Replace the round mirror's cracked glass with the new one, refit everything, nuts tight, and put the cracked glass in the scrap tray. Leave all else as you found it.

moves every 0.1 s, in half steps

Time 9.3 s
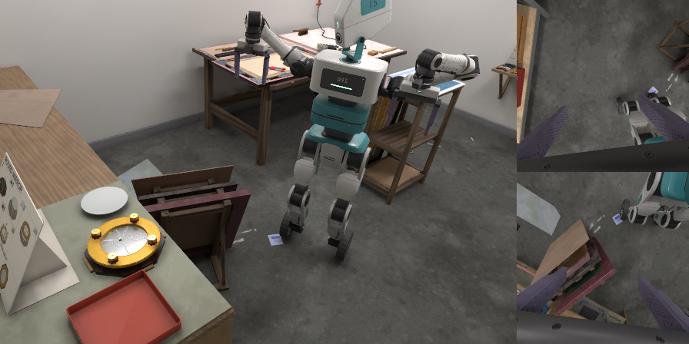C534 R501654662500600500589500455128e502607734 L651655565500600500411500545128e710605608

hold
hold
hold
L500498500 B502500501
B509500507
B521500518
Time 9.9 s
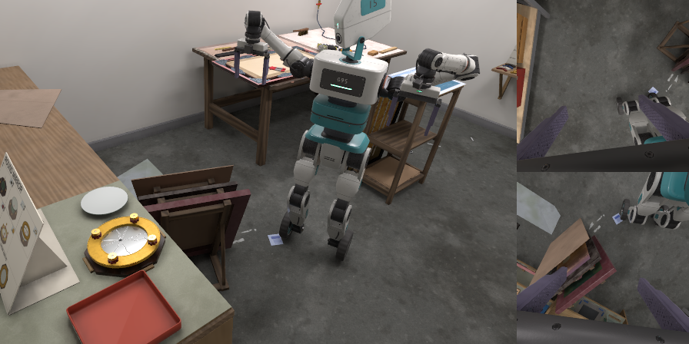C534 R501654661500600500590500456128e501608732 L652655565500600500410500544128e710605608

B534501529
R499502493 L501504494 B546502538
B554502544
R500500496 B559502549
B561503551
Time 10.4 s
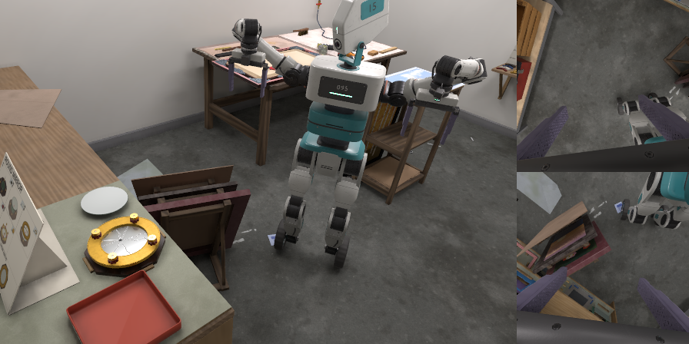C534 R497654618500600500595500470128e488607690 L661655546500600500405500530128e713605598

R501500498 B560503550
B555503546
B548502540
B539501533
B527501524
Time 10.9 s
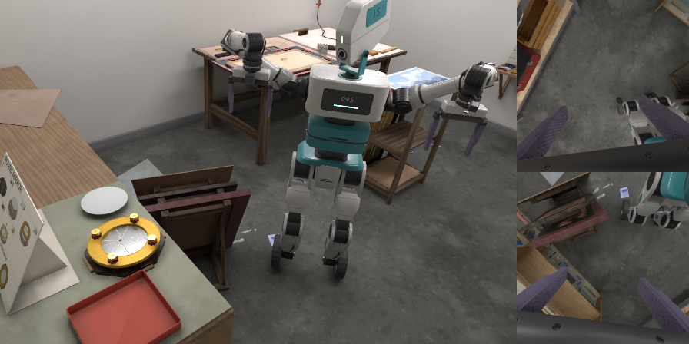C534 R502654571500600501599500486128e480607640 L675655527500600500401500514128e717605587

R499498504 B514500512
R499498507 L499496504 B505500502
B505500494
R499500501 B512500488
B521499482
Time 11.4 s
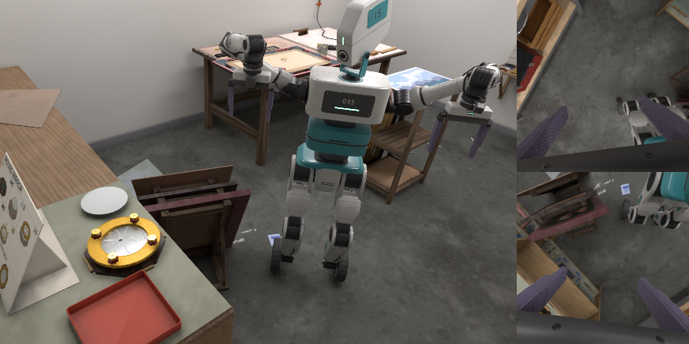C534 R501654566500600500599500487128e479607634 L675654523500600500401500513128e717605582

L500504494 B528499477
B534499471
R499500502 L498500499 B540499466
B545499461
B550498456
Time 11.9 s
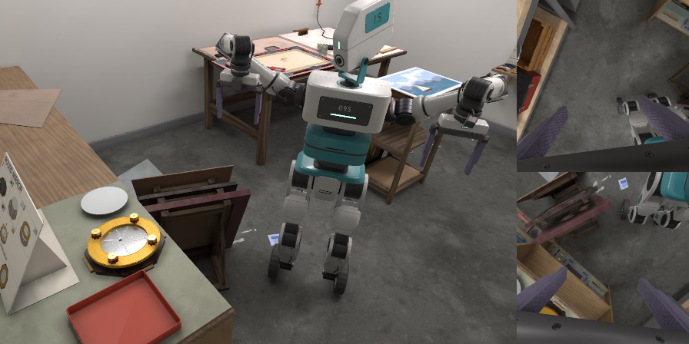C534 R490654559500600500597500475128e476608630 L657655495500600500403500525128e705605550

B555498452
L497500501 B559497449
B562497445
L498500499 B565496442
B567496441
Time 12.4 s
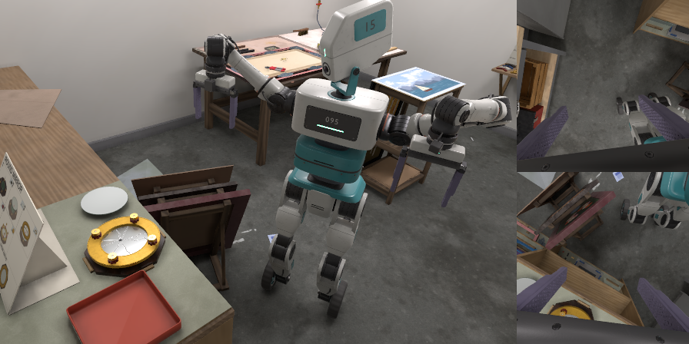C534 R468654552500600500590500456128e469608624 L619655455500600500410500544128e678605499

R497500501 B569496440
B570496438
B571496437
B570496438
B569496439
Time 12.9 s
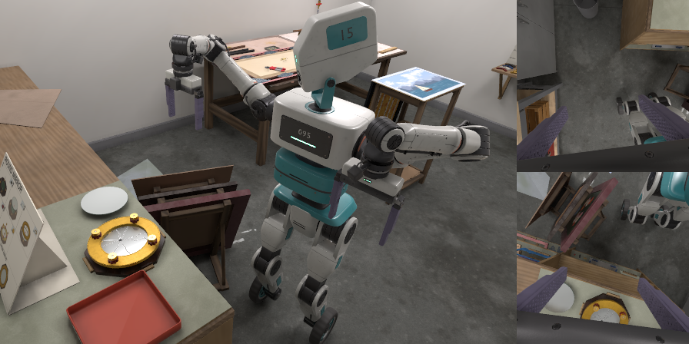C534 R442654549500600500577500436128e460608619 L566655420500600500423500564128e633605448

B568496440
B566497442
B563497445
B559497448
R502500502 B555497452
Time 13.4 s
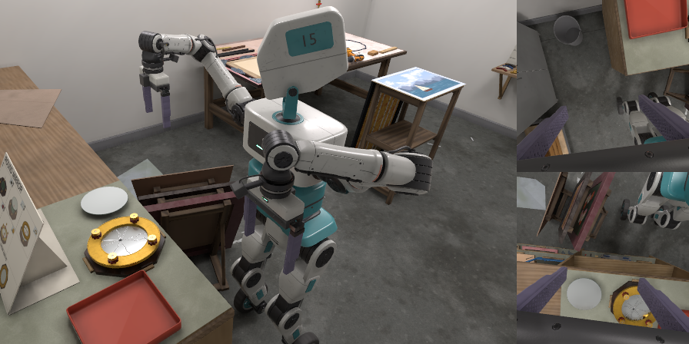C534 R418654552500600500561500421128e451608616 L510655399500600500439500579128e582605412

B550498456
B545499460
B539499465
B534499470
R500500500 B528499476
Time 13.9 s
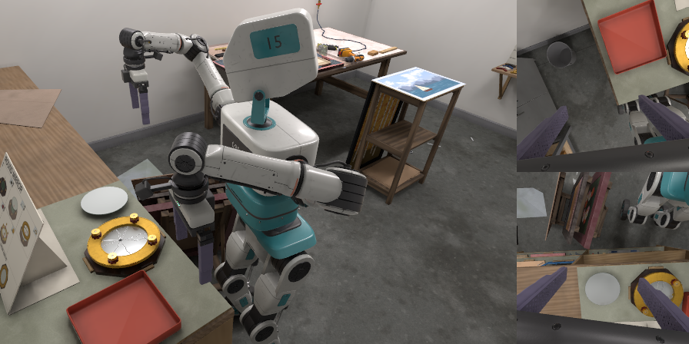C534 R403654557500600500548500413128e445608616 L471655392500600500452500588128e544605394

B521500482
B514500487
R504498499 L506498499 B507500493
L504498501
L502500501
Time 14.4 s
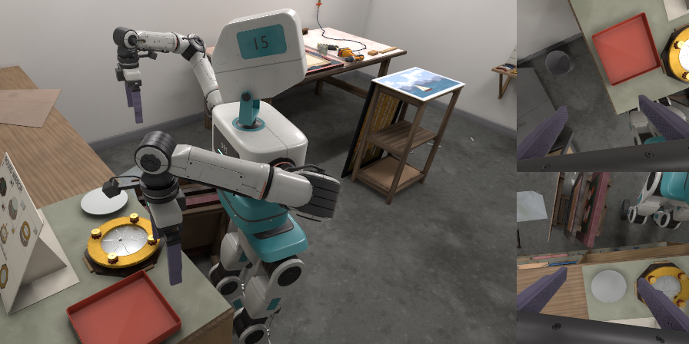C534 R398654559500600500545500411128e443607616 L460655391500600500455500589128e533605390

hold
hold
hold
E509509
E532532
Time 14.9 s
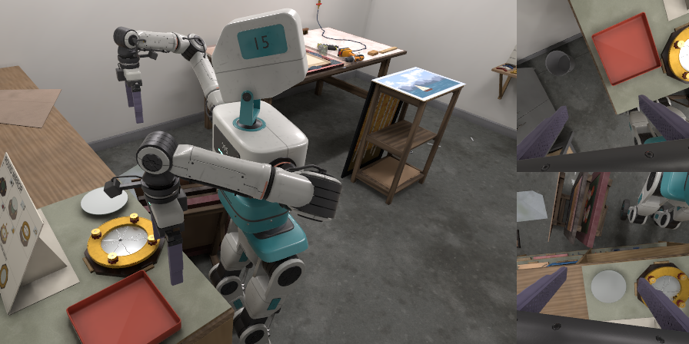C534 R399654559500600500545500411128e443607616 L461655391500600500455500589128e534605390

E563563
E588588
E594595
E578579
E548548
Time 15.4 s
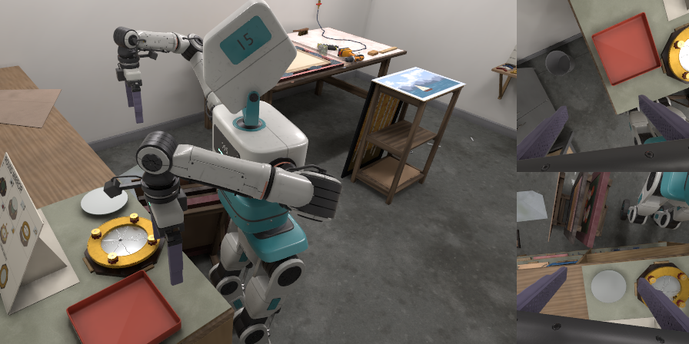C534 R399654559500600500545500411128e443607616 L461655391500600500455500589128e534605390

hold
hold
hold
hold
hold
hold
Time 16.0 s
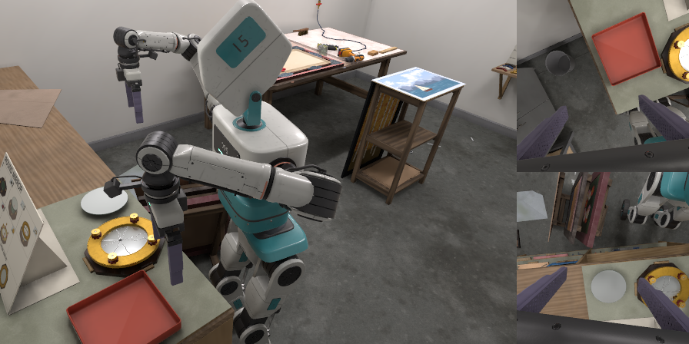C534 R399654559500600500545500411128e443607616 L461655391500600500455500589128e534605390

R501502502498510501500 L495502505499500504500
R503506505496522501500 L487506511499500510497e507516489
R506510510495538497500 L475512524510500517500e509538475
R507514512492554492496 L463518538525498521494e510546471
R509518513491570485500 L456522550543498516500e495538478
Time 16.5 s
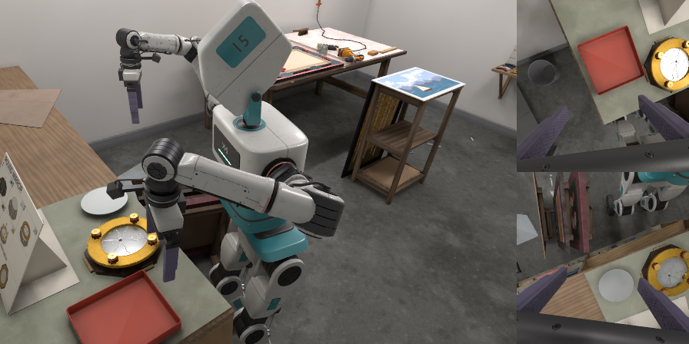C534 R400656561503600494511494401128e445611619 L454658398487598513455483588122e535612386

R513520514493578480493 L450522563558498509491e480534482
R509520513494582476500 L443522568560494509500e480536482
R506520508492582475497 L442520565557490513496e488540482
R505520503490580475500 L442516563554486514500e492542483
R500520500489580470497 L442512563555484512496e492544483
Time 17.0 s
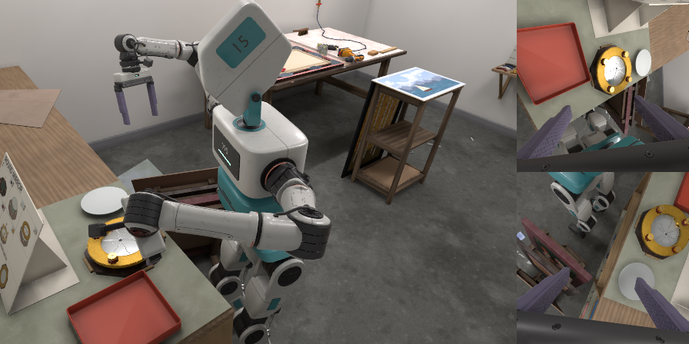C534 R402662563516596478436493423115e447616624 L439663416474576559454436562109e530622381

R494520492488578466500 L443510561554482508500e490544485
R489522487485574463495 L442510555555480504496e489544487
R487524480480572459500 L446508550555478502500e493546488
R483524471477568455495 L448502548553476502497e492542490
R480528459474562450500 L451500545552474499500
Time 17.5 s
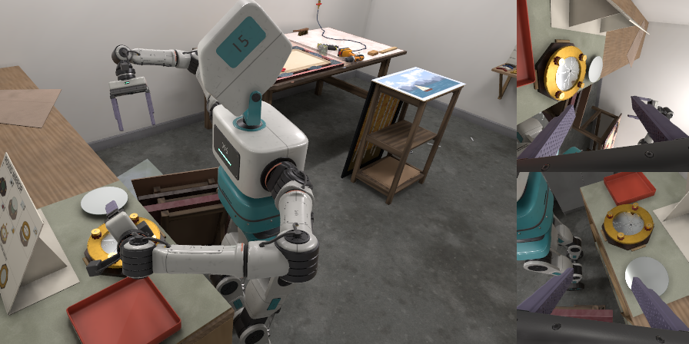C534 R399668559526583450404515476105e446625628 L425665429460542581448416518102e527633378

R480532449469556446495 L454500540552474497496
R485534438464548441500 L456500532552474493500
R487534430463542436495 L457502528548472490495
R492536428464536433500 L459506522545470485500
R494532428464532433495 L462510517544470481496
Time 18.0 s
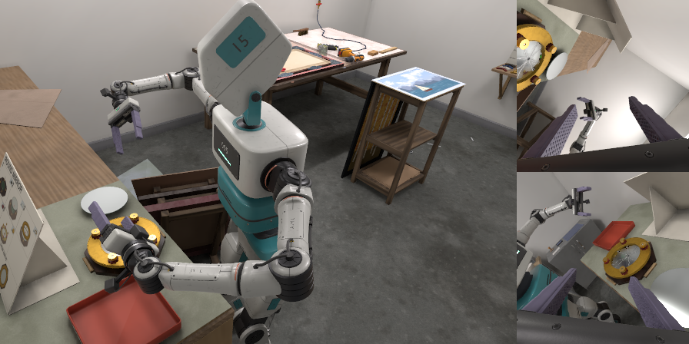C534 R395678539534536413430572503090e441644629 L411666438438506578443428460089e526645376

R494530428467528429500 L465518516542470476500
R493530432470524424494 L469526515539470471496e499524498
R493528434477518422500 L473532516534472465500
R491524433485510422494 L476538519531476461495
R490520427498498423500 L480542522528478458500
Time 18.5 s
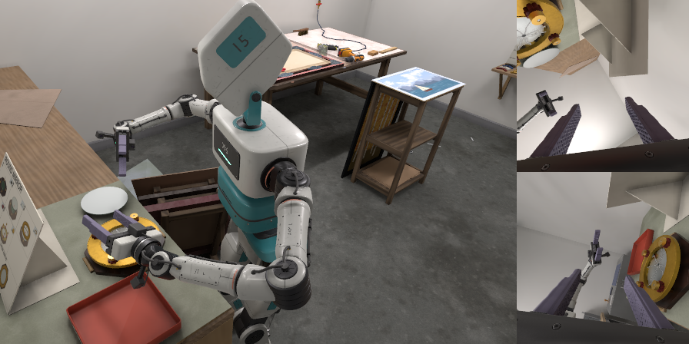C534 R393686520529493405497600492078e438672623 L403674443421505561441467426080e525652376

R490518421510488424494 L483546525522478454495
R493516417523480429500 L487546527517480451500
R497514417536476435495 L489544528515482452495
R499512417548476442500 L490542529508482453500
R501514418558476451495 L494540530503480451494e447454513
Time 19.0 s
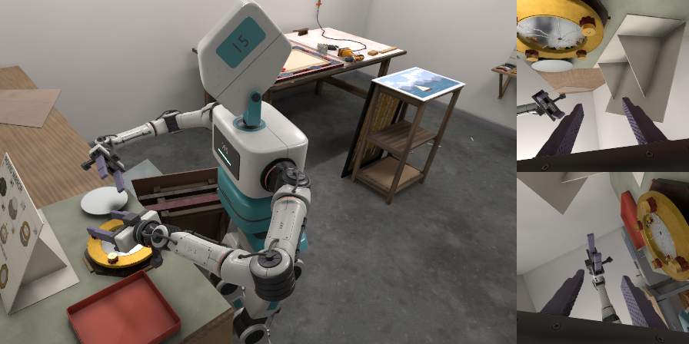C534 R392689497545500411554579527062e424683605 L400687450419535547451504413064e517647377

R501516424569482458500 L500538531496482453500e441450520
R499518432576488464496 L504538530489484454495e432440530
R497520441580498471500 L512536532481486454500e425432540
R495524449582506478496 L518536534474490456495
R492526459582514486500 L527534532468494456500
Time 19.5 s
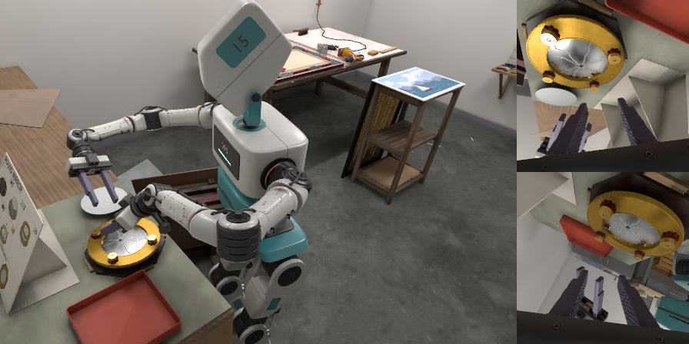C534 R392696480555545430569522569054e407671584 L403697459438573528466507406054e498631386

R490526466583522493496 L538532529464498455495
R486526476582528503500 L546526529464506457500
R481524485578532510496 L553520528466512456496
R475518491574538519500 L559514528470516455500
R473514499569542528500 L562508531475520454497
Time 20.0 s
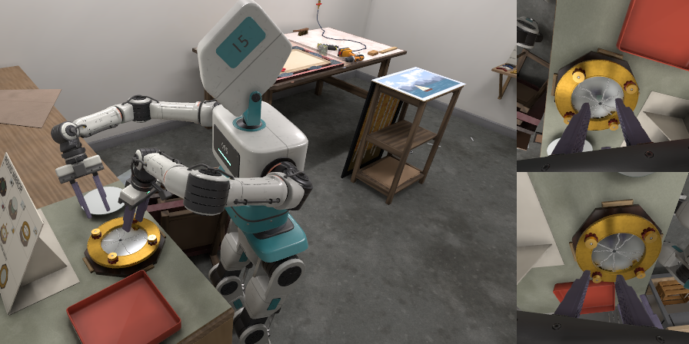C534 R387702475533589467588484545046e401651564 L417703467475597505457493410042e480619405

R472510503561540535500 L560506532484522459500
R472510505552536537496 L551508528492520467500e467508539
R476512504537528531500 L535512517496514476500e478506527
R482514504524518525500 L520516511498508485500
R491514504513510514500 L509516506
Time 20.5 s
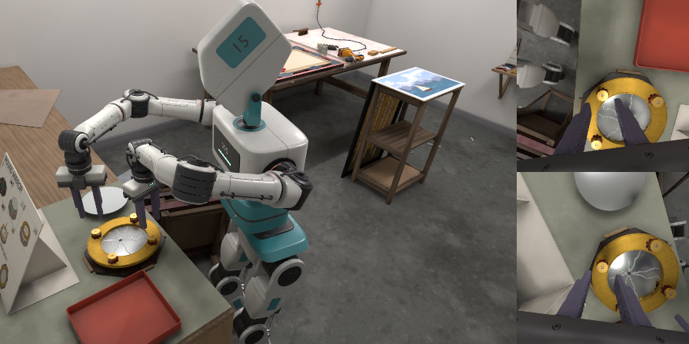C534 R380705476501600499599499516042e403639549 L427706473500600500444500417042e472620415

R498514501505504505500 L502512501
L500506500
R502504499
hold
hold
R500508500499502498500 L498510499500504500500
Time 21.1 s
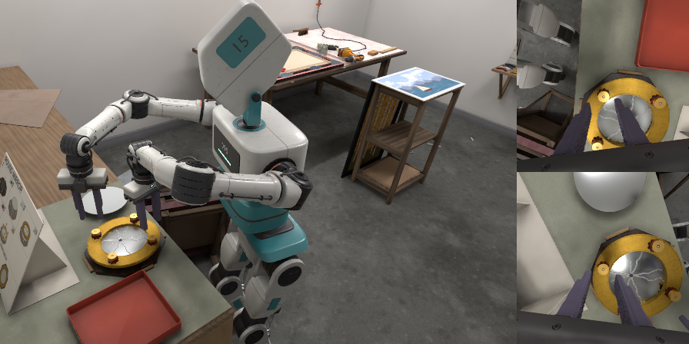C534 R380707476500600500599500515042e403639548 L427707473500600500444500417042e472621415

R502520501499506498500 L499522498500510500500
R500536500500512500500 L499536498500516500500
R501548498500516500500 L501548498500520500500
R501552498500514500500 L501550498500518500500e489524501
R500546500500510500500 L501544498500512500500e491520502
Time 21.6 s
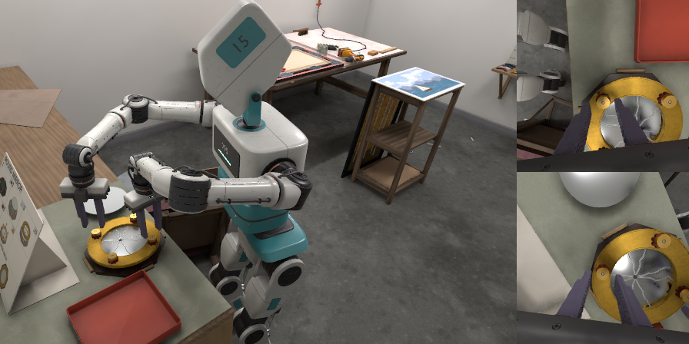C534 R381717476501600500600500504042e403644548 L427717472500600500432500426042e469627415

R502536501 L500536500500506500500e494518500
R500528500 L500528500e496514499
R501520498 L498518499e498506499
R500510500500500500460 L500512500500500500460
R500504500500502500460 L500506500500502500460
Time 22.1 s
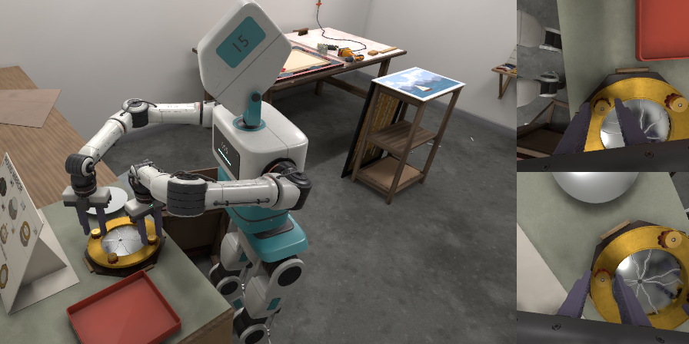C534 R381724476501600500600499502042e402647548 L427724472500600500430500428042e468630415

R500502500500502500460 L500500500500502500460
hold
R500500500500500500466 L500498500500500500474
hold
R500500500500490500500 L500498500500492500500
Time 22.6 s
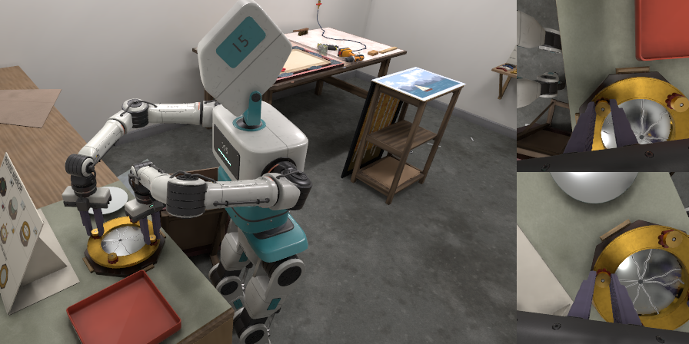C534 R381724476501600500600499501025e402647548 L427724472500600500430500429025e468630415

R500500500500452500500 L500498500500452500500
R500500500500410500500 L500498500500410500500e500486506
R500500500499392502500 L500498500500392500500
R500500500499390502500 L498498499500390500500e501478511
R500500500499390502500 L498498499500390500500
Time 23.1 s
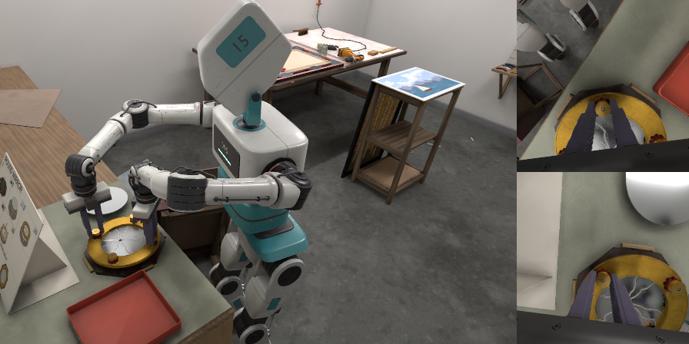C534 R381724476501600500570500571025e402648547 L427724472500600500500500400025e468627417

R500500500498390499500 L498498499500388500500e503476513
R500500500498388499500 L498498499500388500500
R500500500498388501500 L498498499498390499500e502476515
R500500500498390501500 L499498498498390499500
R500500500498390499500 L499498498498388499500e503470521
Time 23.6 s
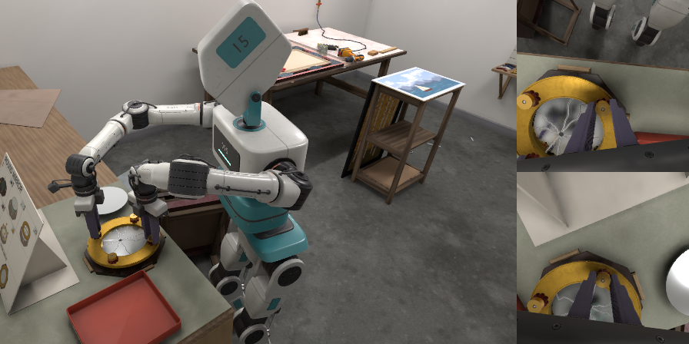C534 R381724476500600500482500598025e402649548 L427724473500600501581500442025e468621421

R500500500500390500500 L499498498498388499500
R500500500500390500500 L501498498498390499500e502472525
R500500500500388500500 L501498498498390499500
R500500500500388500500 L501498498498390499500e502472532
R501500498500390500500 L501498498498390499500
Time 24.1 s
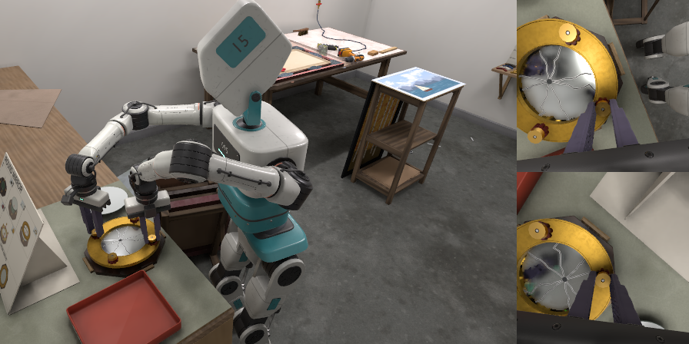C534 R381724476500600500403500523025e402650548 L427724473500600500585500552025e469614427

R501500498498390499500 L501498498498388499500e501484519
R501500498498388499500 L501498498498388499500e500496506
R501500498500388500500 L501498498500390500500e501498502
R501500498499390502500 L501498498500390500500e501496504
R502500499498390499500 L501498498500390500500e500500500
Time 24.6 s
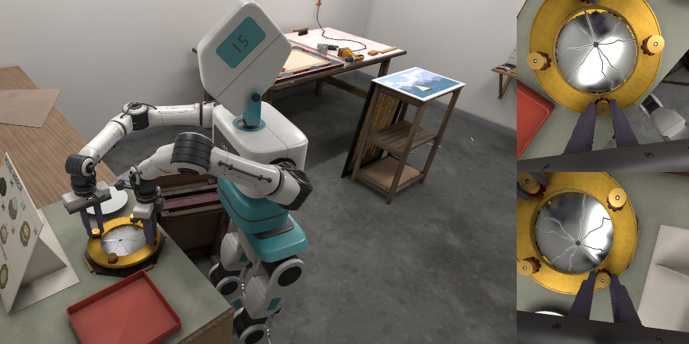C534 R381724476500600500433500426025e402650548 L427724472500600500496500600025e470611430

R502500501498390499500 L502498501500390500500e501502498
R502500501500388500500 L502498501500388500500e499498502
R502500501500388500500 L502498501500388500500e499498502
R502500499498390499500 L500498500500390500500e499504496
R502500501498390499500 L500498500500390500500e499504496
